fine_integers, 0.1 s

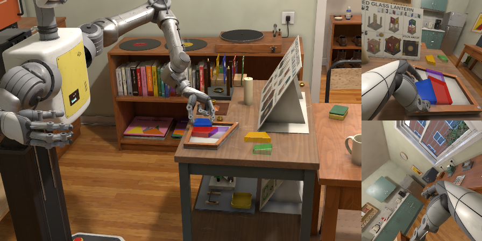R 296 -465 344, 83 55 -10, 55 -84 -3, 104, tips 9 -10 133, 25 112 135, 7 113 135, -11 113 131. L 526 207 39, 14 -63 -76, -97 -24 2, 35, tips 13 -17 134, 17 -87 136, 7 -49 68, -11 -46 60. Base. Camera 820 -1453 827, -20 88 -42, 98 20 -5
29647,-46528,34363,-19933,-5711,-17841,10370,876,-995,13308,2490,11223,13492,654,11267,13535,-1139,11307,13135,52561,20729,3909,20457,-15928,7346,3486,1305,-1684,13399,1736,-8691,13554,697,-4890,6760,-1073,-4636,6034,0,0,0

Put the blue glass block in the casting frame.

29635,-46522,34389,-19929,-5717,-17854,10370,877,-993,13309,2491,11221,13493,655,11266,13535,-1140,11305,13136,52580,20678,3717,20450,-15931,7362,2085,1305,-1984,13399,1736,-8391,13554,699,-4850,6787,-1069,-4555,6091,1,-18,0
